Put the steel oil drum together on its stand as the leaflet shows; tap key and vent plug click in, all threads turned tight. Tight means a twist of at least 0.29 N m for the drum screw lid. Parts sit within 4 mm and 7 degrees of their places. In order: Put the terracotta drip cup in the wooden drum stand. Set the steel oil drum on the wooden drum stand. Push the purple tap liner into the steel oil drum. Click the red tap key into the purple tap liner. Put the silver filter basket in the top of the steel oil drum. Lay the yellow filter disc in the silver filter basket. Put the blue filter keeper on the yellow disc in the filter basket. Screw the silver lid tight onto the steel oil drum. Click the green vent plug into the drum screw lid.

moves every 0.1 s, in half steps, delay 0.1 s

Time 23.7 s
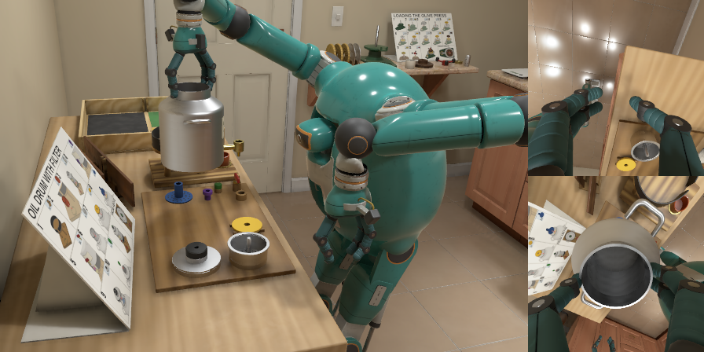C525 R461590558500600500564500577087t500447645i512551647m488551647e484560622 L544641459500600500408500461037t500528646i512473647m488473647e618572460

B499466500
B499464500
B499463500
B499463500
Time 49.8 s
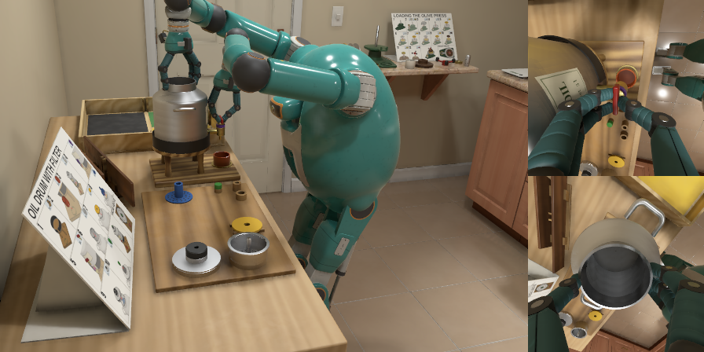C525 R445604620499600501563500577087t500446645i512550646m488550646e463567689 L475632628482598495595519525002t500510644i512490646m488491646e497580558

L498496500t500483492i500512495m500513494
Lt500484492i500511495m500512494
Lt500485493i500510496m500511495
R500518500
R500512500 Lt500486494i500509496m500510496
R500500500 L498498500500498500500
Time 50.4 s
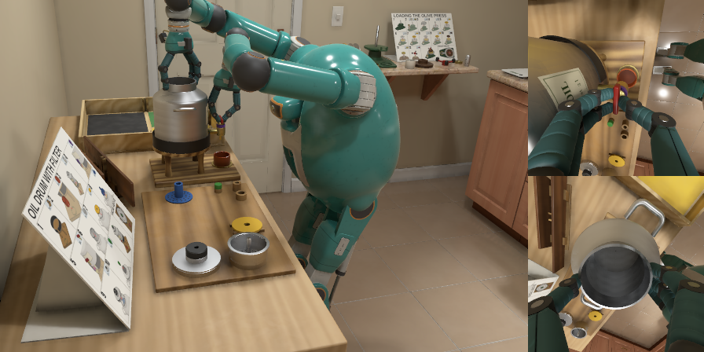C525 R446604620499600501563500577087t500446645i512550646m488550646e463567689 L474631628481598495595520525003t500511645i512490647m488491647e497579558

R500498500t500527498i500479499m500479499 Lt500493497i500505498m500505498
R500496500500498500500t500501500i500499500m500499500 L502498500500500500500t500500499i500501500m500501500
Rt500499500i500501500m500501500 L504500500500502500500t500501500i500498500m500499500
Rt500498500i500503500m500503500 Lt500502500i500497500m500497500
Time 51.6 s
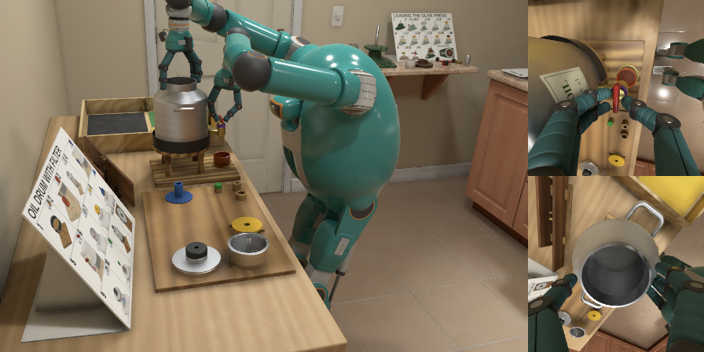C525 R446603620499600501562500578109t500436646i512562647m488562646e463566689 L475631628481598495595520525014t500516646i512485647m488485647e497579558

hold
L498502500m500499499
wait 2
R498476500 L502476500
R499452510500502500500e514468499 L505450492t500504500i500496500m500494501
R504452546500508500500e513456541 L515448461500496498500t500512500i500487499m500485500
R505472584500516500500e505464586 L524462430502492496500t500520500i500480500m500474500
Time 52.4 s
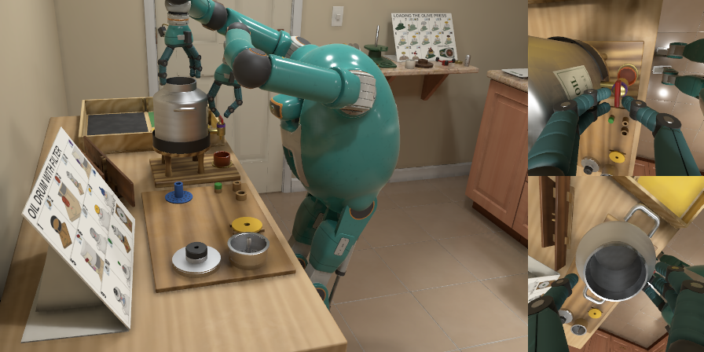C525 R445598621499600501563500578108t500437645i512562647m488562646e465563688 L475626628481598495595520525016t500517646i512484647m488484646e498576557

R502488602500520500500e498482604 L531484411502490496500t500524500i500475500m500474500
R503498606500520498500e498496604 L532504403502488494500t500526500i500473500m500475500
R505504606500522498500e504502604 L532514399502488494500t500527500i500472500m500476500
R507502606500522500500 L532516401500490496500t500520499i500480499m500482499
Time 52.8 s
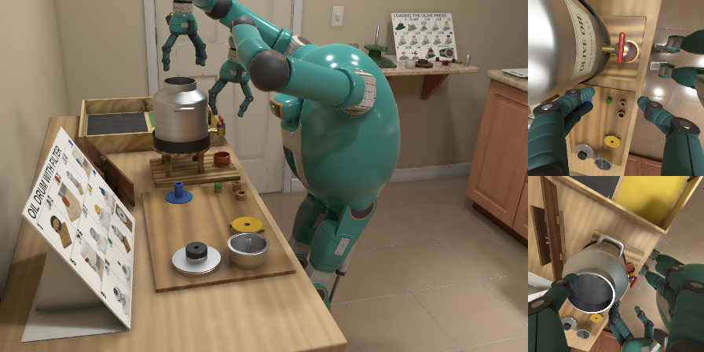C525 R446594641499600501573500569108t500437645i512562647m488562646e465559709 L481622610484599495593517532070t500543646i512458647m488455647e509575541

R507504608502522500500 L532520403500490496500t500511499m500490499
R505508608502522498500 L530522403502488494500
R502508604502522498500e531510592 L526522402502488494500e598508442
R502508604502524498500e539508589 L524522402502488496500
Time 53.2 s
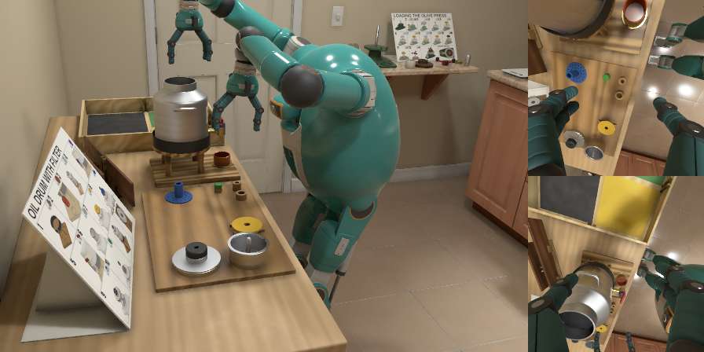C525 R448595665499600501583500556108t500437645i512562647m488562646e469561732 L488625588487599495591514540107t500562645i512439647m488439646e528579525

R505510606500524500500 L524522402502488496500
R505516606500522500500 L522524400502488494500
R504516604502520500500 L516520400502488496500
R504522604502520498500 L514522399502488496500
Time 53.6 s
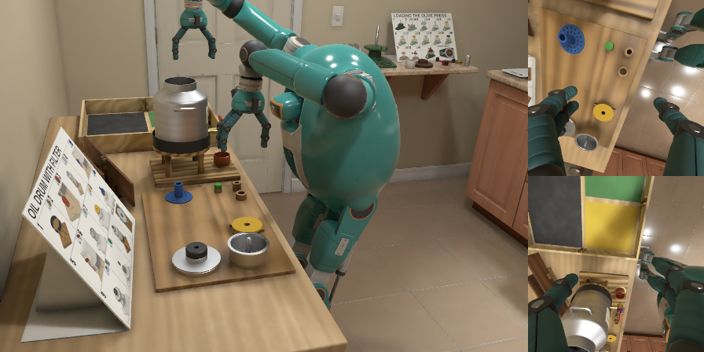C525 R448597688499600501592500540108t500437645i512562647m488562646e479564751 L494630566491600496587510548107t500563645i512439646m488438646e550581515

R504528596502520498500 L514522399502488496500
R503534584500518500500 L512522399502488496500
R503536560500512500500 L506522397502488496500
R501534534502508500500 L504522397502488496500
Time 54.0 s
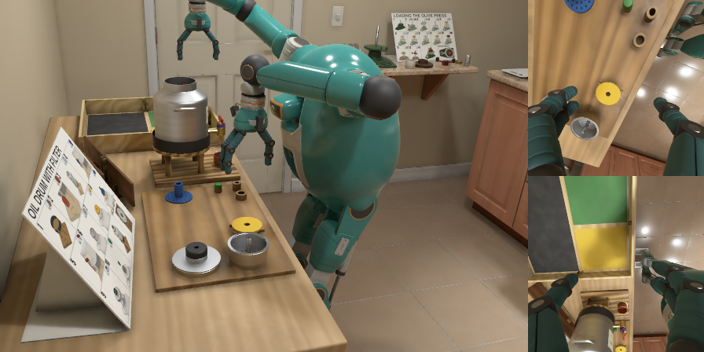C525 R449603709500600501597500526108t500437645i512562647m488562646e490569766 L497635544494600497583506556107t500563645i512439646m488438646e567580514

R499522512 L504524399502488498500
R498510502500502500500 L502524398502488498500
R500502500 L502526400502490496500
L502528402502490496500
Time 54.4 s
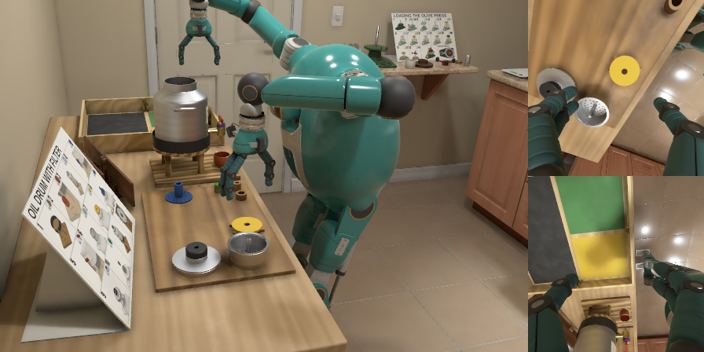C525 R450608713500600501597500523108t500437645i512562647m488562646e494571769 L497640521497600499577503563107t500563645i512439646m488438646e573580514

L500532406502490498500
L501536416500492498500
L501536442500494498500e488508499
L499532468500496500500
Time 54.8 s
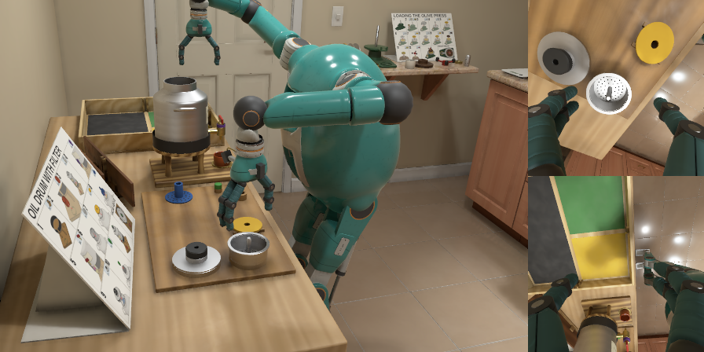C525 R450608713500600501597500522108t500437645i512562647m488562646e494571769 L498647500500600500573500569107t500563645i512439646m488438646e572583513

L499518488
L500508498
L500502500
hold
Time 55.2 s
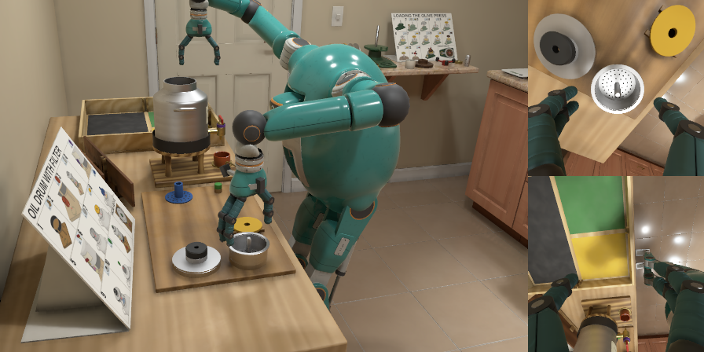C525 R450608713500600501597500522108t500437645i512562647m488562646e494571769 L498652496500600501572500570107t500563645i512439646m488438646e570584513

hold
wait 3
R500498500 L500498500
hold
hold
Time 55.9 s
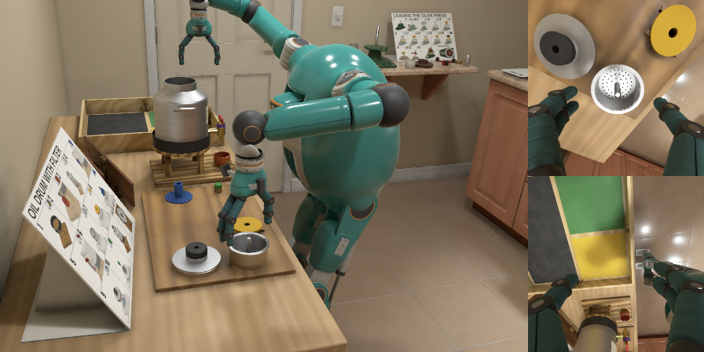C525 R450608713500600501597499522108t500437645i512562647m488562646e494571769 L498652496500600500572500570107t500563645i512439646m488438646e570583513

hold
L500512500
L500526500
L500534502
L500534500t500492500i500505500m500505500
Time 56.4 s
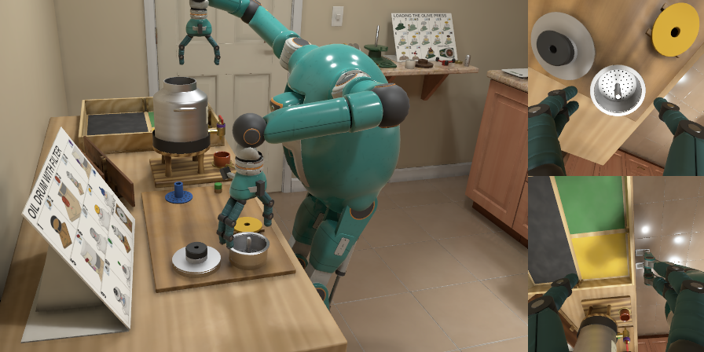C525 R450608713500600501597499522108t500437645i512562647m488562646e494571769 L498655496500600500572500570107t500563645i512439646m488438646e570585512

L502530500i500506500m500506500
L502522500i500506500m500506500
L500512500t500503500i500506500m500506500
Li500506500m500506500
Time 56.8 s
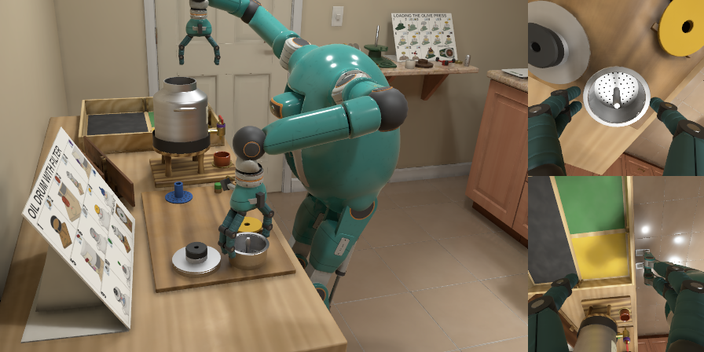C525 R450608713500600501597499522108t500437645i512562647m488562646e494571769 L499660496500600500572500570095t500556645i512444646m488444646e570586512

Lt500504500i500506500m500506500
Li500506500m500506500
Li500506500m500506500
Li500506500m500506500
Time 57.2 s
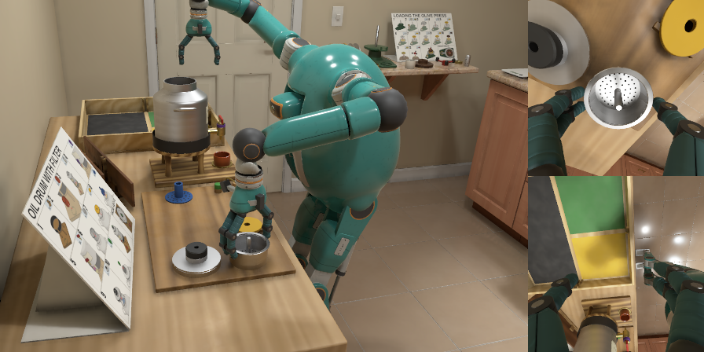C525 R450608713500600501597499522108t500437645i512562647m488562646e494571769 L498661496500600500572500570093t500561645i512450646m488451646e569586512

Li500501500m500506500
Lt500492500i500501500m500502500
L500496500t500487501i500503501m500503501
L500472502i500504500
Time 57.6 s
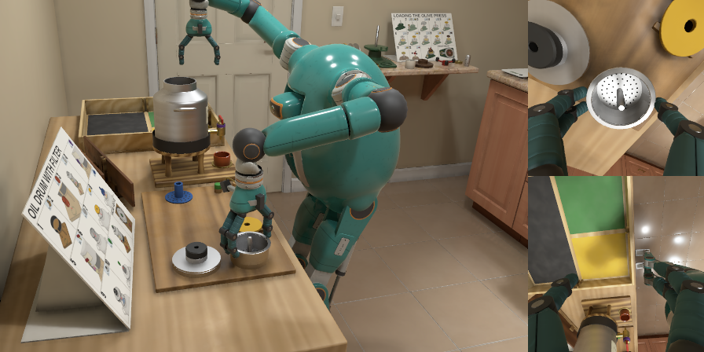C525 R450608713500600501597499522108t500437645i512562647m488562646e494571769 L498661496500600500572500570091t500561645i512453646m488454646e569586512

L498442502t500492501i500507500m500506500
L496416506
L495400514m500507500
L490394523
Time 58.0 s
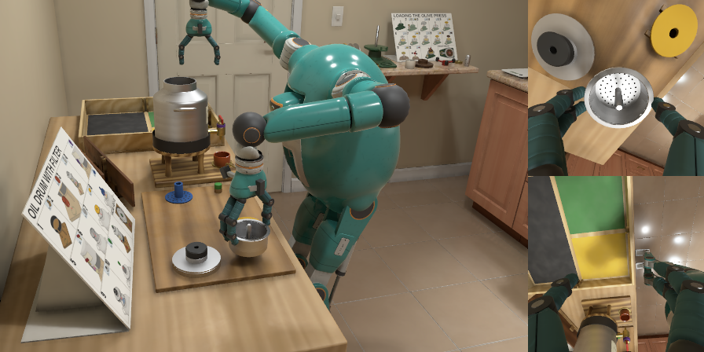C525 R450608713500600501597500522108t500437645i512562647m488562646e494571769 L498650497500600500572500570089t500558645i512452646m488452647e571583513

L486396531
L481404542
L476408552
L473414560e460486503
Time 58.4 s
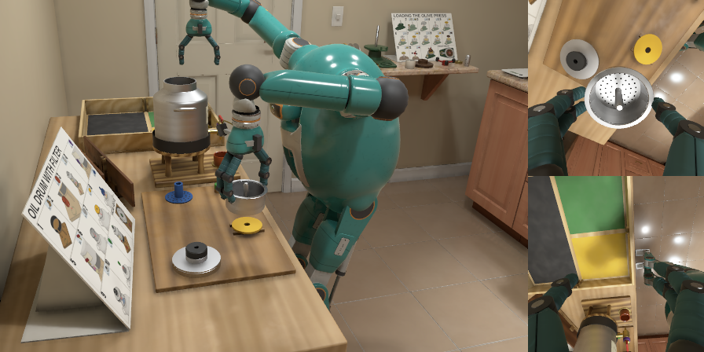C525 R450608713500600501597499522108t500437645i512562647m488562646e494571769 L495628504500600500572500570089t500558645i512452646m488452647e569580513

L471422567e454486506
L468430573e448486508
L464438579498500498500
L463442583e437478517
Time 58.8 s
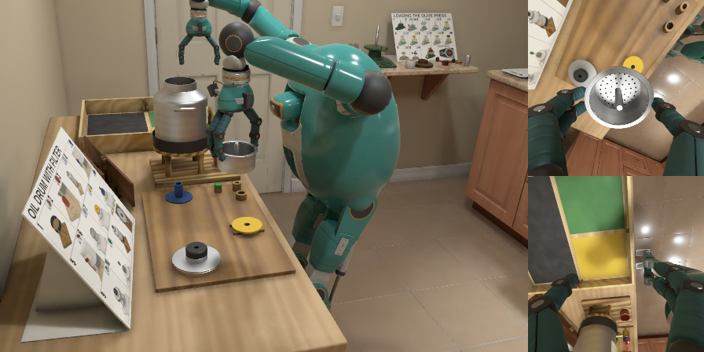C525 R450608713500600501597499522108t500437645i512562647m488562646e494570769 L489610518500600501572500570089t500558645i512452646m488452647e559577515

L461450587e444466523
L461454589e450456528
L459460592e451452534
L459464592e453446540
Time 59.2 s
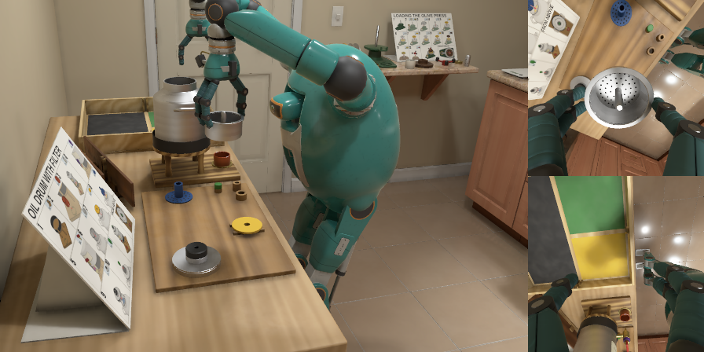C525 R450608713500600501597499522108t500437645i512562647m488562646e494571769 L480599537501600499572500570089t500558645i512452646m488452647e546570520

L459470594e451450544
L458476596e448456548
L458474596e448460552
L457478594e444470555
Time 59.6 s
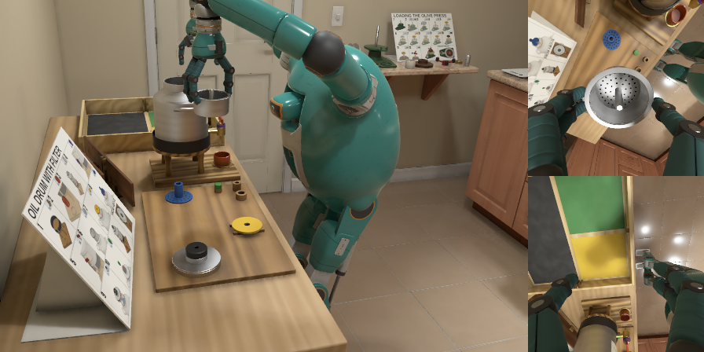C525 R450608713500600501597499522108t500437645i512562647m488562646e494571769 L471592558501600500572500570089t500558645i512452646m488452647e535559530

L458478596e443476559
L456480596
L456478598e448472574
L458484598e454470580
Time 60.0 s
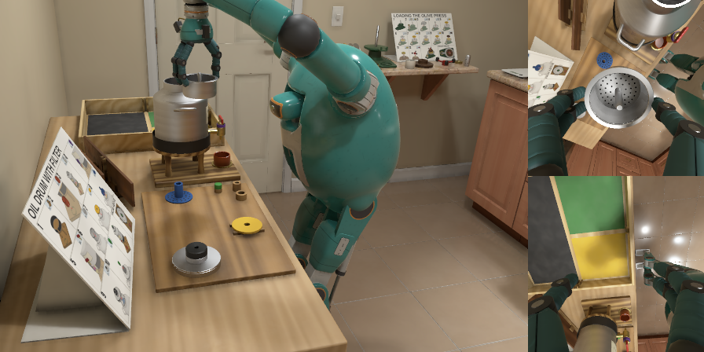C525 R450608713500600501597499522108t500437645i512562647m488562646e494570769 L462587579501600500572500570089t500558645i512452646m488452647e522553543

L458484600500500502500e455478584
L456486598e455488588
R500500500 L456490596
L459496594
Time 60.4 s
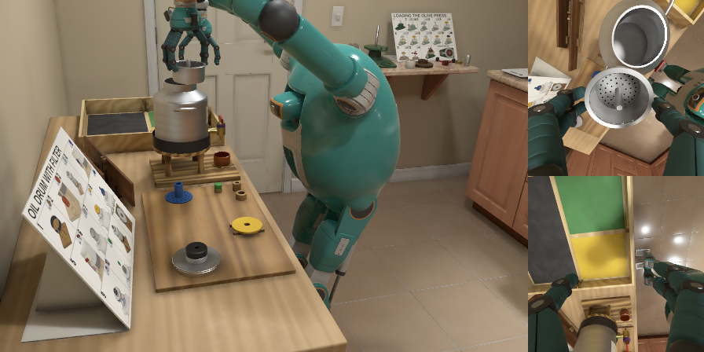C525 R450608713500600501597499522108t500437645i512562647m488562646e494570769 L451583603500600500571500570089t500558645i512452646m488452647e509548567

L463508585
L473518560
L485524533
L493518513
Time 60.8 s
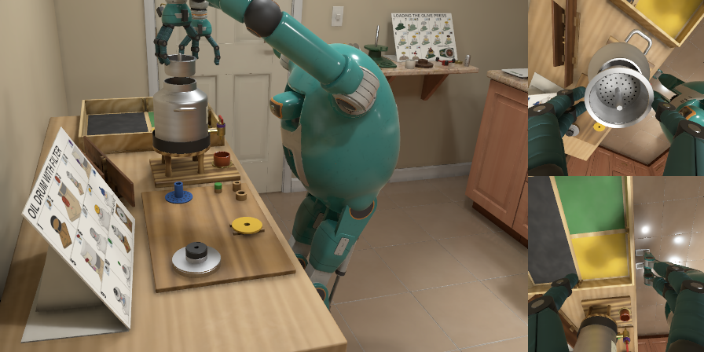C525 R450608713500600501597499522108t500437645i512562647m488562646e494570769 L444585618501600500572500570089t500558645i512452646m488452647e503550580

hold
L500502500
hold
hold
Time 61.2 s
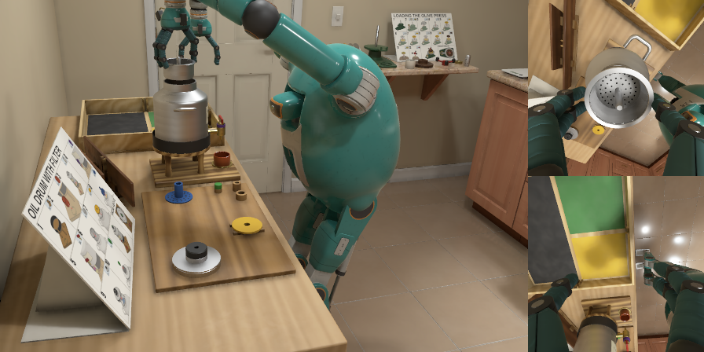C525 R450608713500600501597500522108t500437645i512562647m488562646e494570769 L443588620500600500572500570089t500558645i512452646m488452647e502552581

hold
L502502498
L504506496500500498500
L504508496
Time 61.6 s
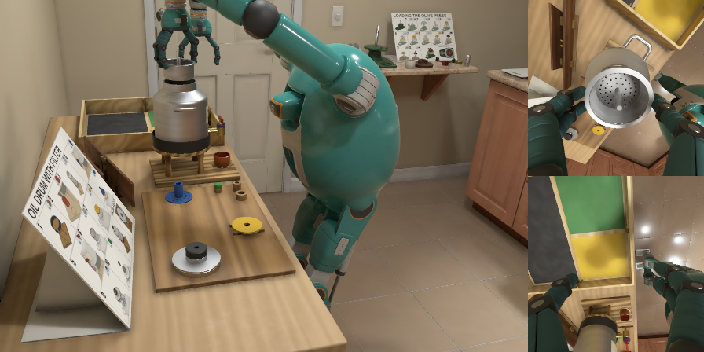C525 R450608713500600501597499522108t500437645i512562647m488562646e494570769 L444589620501600500572500570089t500558645i512452646m488452647e502552580

L502508496500500498500
L500508498502500498500
L500510500
L500510500
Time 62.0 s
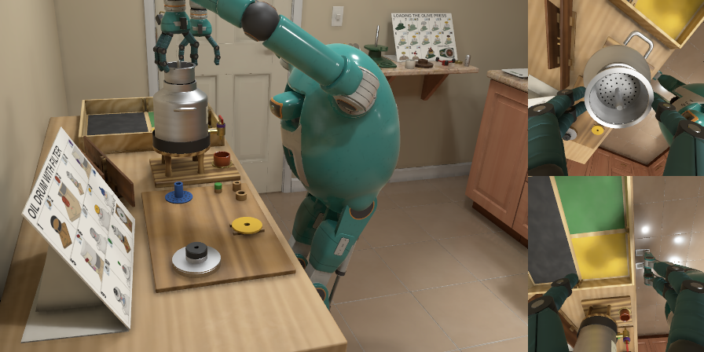C525 R450608713500600501597499522108t500437645i512562647m488562646e494570769 L444590619502600501572498570089t500558645i512452646m488452647e502553579

L500510500
L500510500
L500510500
L500510500
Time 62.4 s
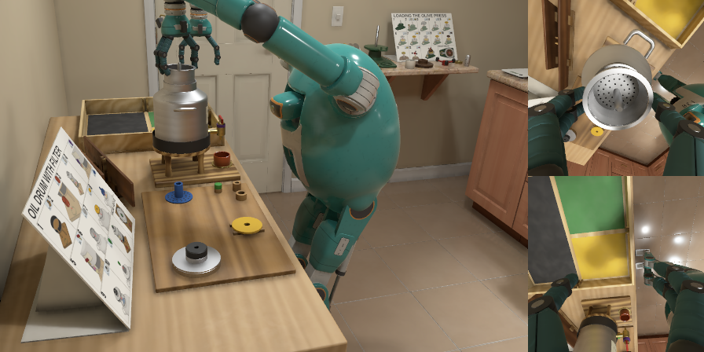C525 R450608713500600501597500522108t500437645i512562647m488562646e494570769 L444593619502600501572498570087t500558645i512454646m488454647e502553578

L498512500
L498512498
L500510498
L500510500
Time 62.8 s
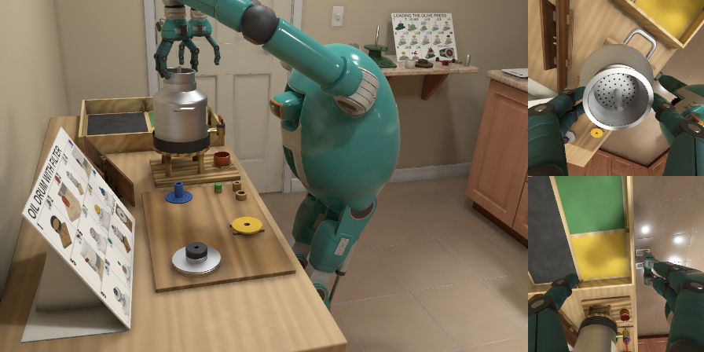C525 R450608713500600501597499522108t500437645i512562647m488562646e494570769 L444595619502600501572498570087t500558645i512454646m488454647e501554576

L500510500
L500510500
L500510500
L500510500
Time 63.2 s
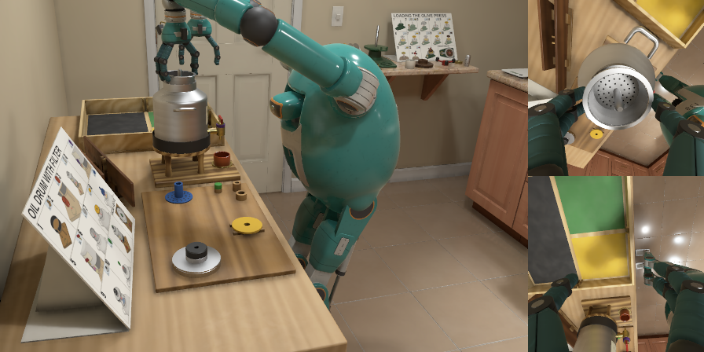C525 R450608713500600501597499522108t500437645i512562647m488562646e494570769 L444597619502600501572498570087t500558645i512454646m488454647e501555575

L500510500
L498510500
L498512500
L500498500
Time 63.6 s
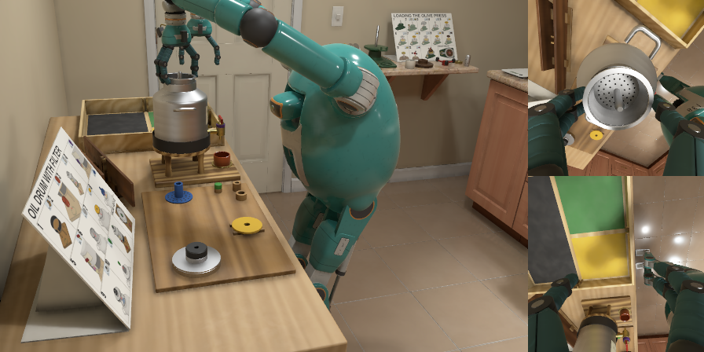C525 R450608713500600501597500522108t500437645i512562647m488562646e494570769 L444599619501600500571499570087t500558645i512454646m488454647e501556575

Lt500492501i500503500m500503500
hold
hold
hold
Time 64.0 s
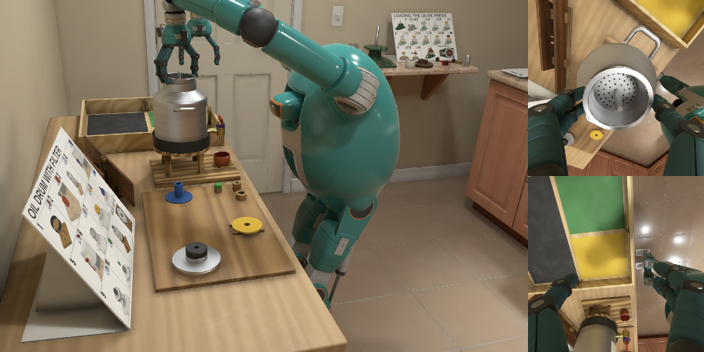C525 R450608713500600501597499522108t500437645i512562647m488562646e494570769 L444599619502600500572498570087t500558645i512454646m488454647e501556575

hold
L498500500500498500500t500496500i500502500m500502500
Lt500501500i500501500m500501500
Lt500502500i500498500m500498500
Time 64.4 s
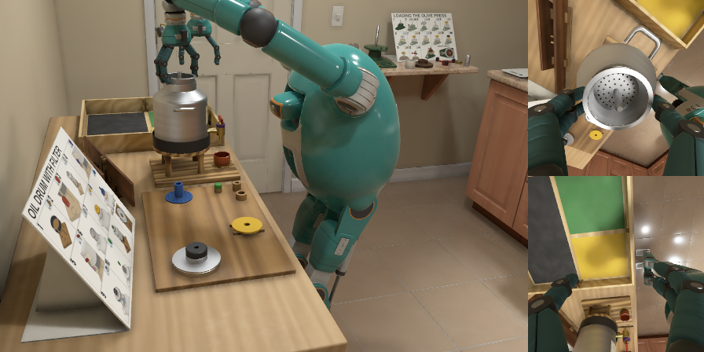C525 R450608713500600501597500522108t500437645i512562647m488562646e494570769 L444599619502600501571498570088t500559645i512454646m488454646e501556575

Lt500502500i500497500m500497500
Lt500503500i500495500m500495500
L500500500500502500500t500506500i500490500m500489500
Lt500505500i500488500m500487500
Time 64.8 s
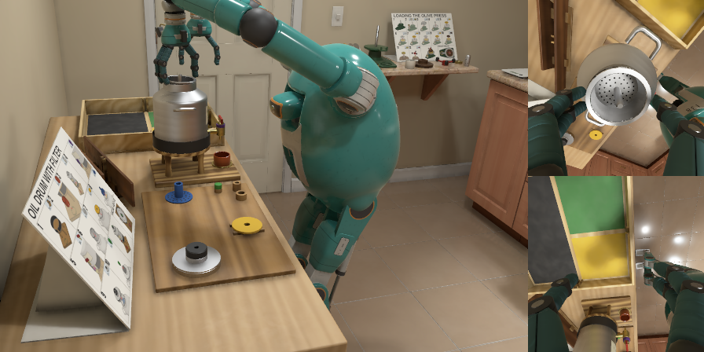C525 R450608713500600501597499522108t500437645i512562647m488562646e494570769 L444599619502600501571498570098t500563645i512448646m488448647e501556575

Lt500501500m500491500
Lt500497500
hold
L500494500
L502470502
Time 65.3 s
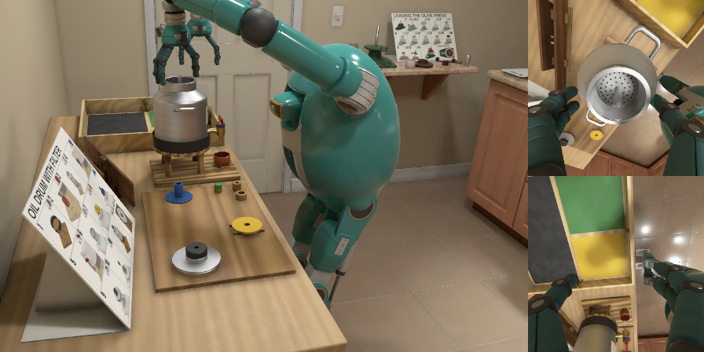C525 R450608713500600501597499522108t500437645i512562647m488562646e494570769 L444599619502600501571498570106t500563645i512439646m488439647e501556575

L510450497500498500500
L526464470500490500500
L539490439498482500500t500493500i500506500m500505500
L546518420500478500500
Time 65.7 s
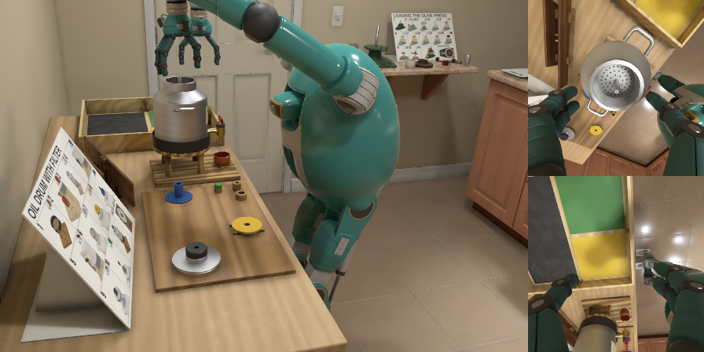C525 R450608713500600501597500522108t500437645i512562647m488562646e494570769 L447591615502600500568499573106t500562645i512439646m488439647e505552569

L547538416500476500500t500495500i500506500
L548550420500476500500i500505500m500505500e551508408
L548552424500474500500
L548554424500474500500t500498500
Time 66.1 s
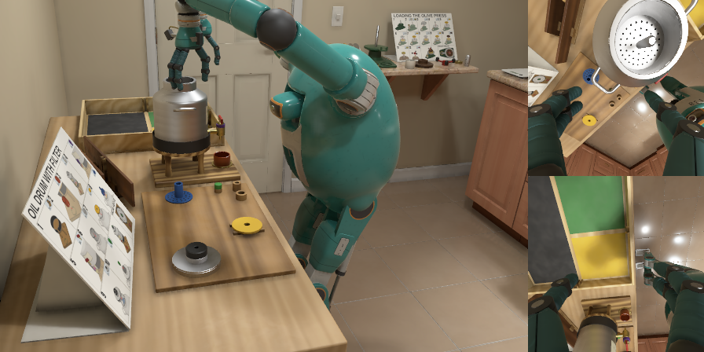C525 R450608713500600501597499522108t500437645i512562647m488562646e494570769 L458600597501600501554499584093t500556645i512447646m488446647e516554548

L548556422500474498500t500499500m500501500
L546556424500474498500t500498500i500504500m500503500
L546558424500472500500i500501500m500501500
L544558426498472500500t500497500i500502500m500503500e564518447
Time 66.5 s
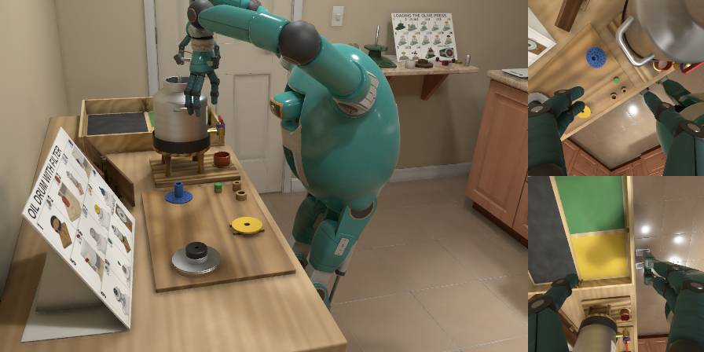C525 R450608713500600501597499522108t500437645i512562647m488562646e494570769 L468612581501600501535499594088t500554645i512449646m488448647e529560533

L546558426498472500500t500499500i500498500m500499500
L544558426500472500500m500499500
L544562426500474500500
L544560426500474500500
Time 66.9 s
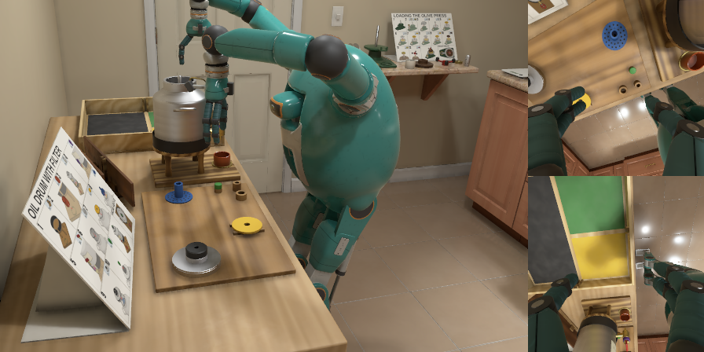C525 R450608713500600501597500522108t500437645i512562647m488562646e494570769 L477623566501600501517499599087t500553645i512449646m488448647e539563525

L544560428500474500500
L544562428498474500500
L543564430498474500500
L541566431500474500500
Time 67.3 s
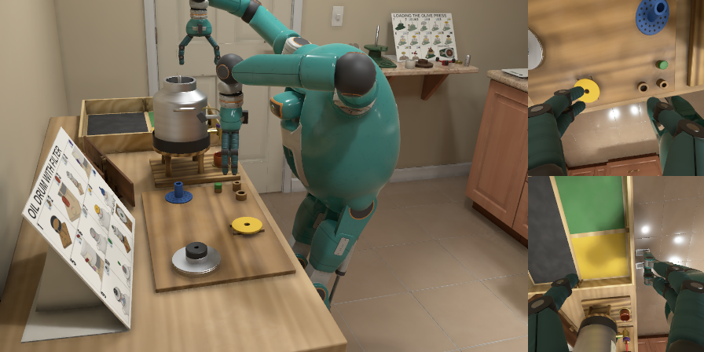C525 R450608713500600501597499522108t500437645i512562647m488562646e494570769 L487637550500600500497500600088t500553645i512448646m488448647e554570518

L539568435500476500500
L537570441498478500500
L532568449498482500500
L519556466500486500500
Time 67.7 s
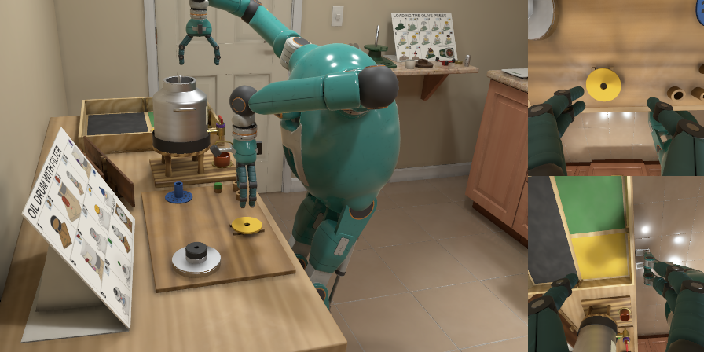C525 R450608713500600501597500522108t500437645i512562647m488562646e494570769 L497654534500600500477500597088t500553645i512448646m488448647e566576515

L509542483500490500500
L504522496
L500508500
Le496494504
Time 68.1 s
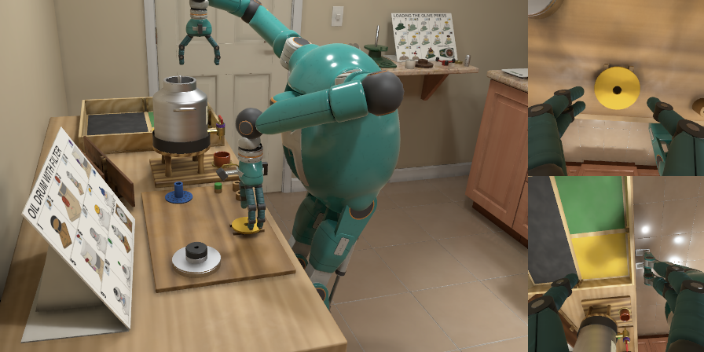C525 R450608713500600501597499522108t500437645i512562647m488562646e494570769 L499662531501600500471500596088t500553645i512448646m488448647e567578514

hold
hold
hold
hold
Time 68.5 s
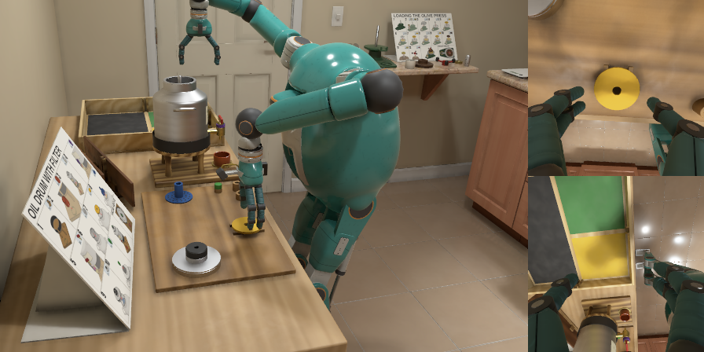C525 R450608713500600501597499522108t500437645i512562647m488562646e494570769 L499662531500600500472500596088t500553645i512448646m488448647e566577514

hold
L498508500
L494516498
L494522496
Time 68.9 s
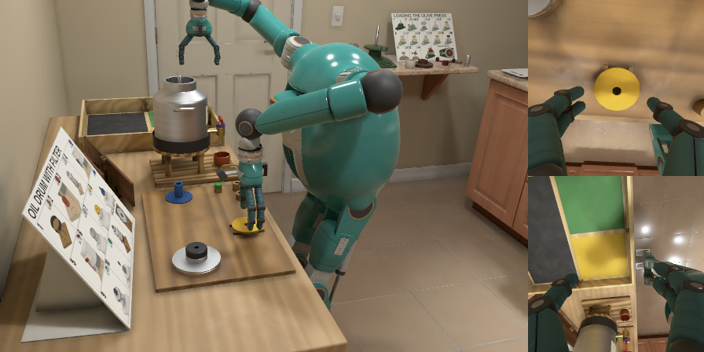C525 R450608713500600501597499522108t500437645i512562647m488562646e494570769 L498662531500600500472500596088t500553645i512448646m488448647e566577514

L496524498t500495500i500505500m500504500
L498520500i500506500m500505500
L500516500t500495500i500506500m500505500
Li500506500m500505500
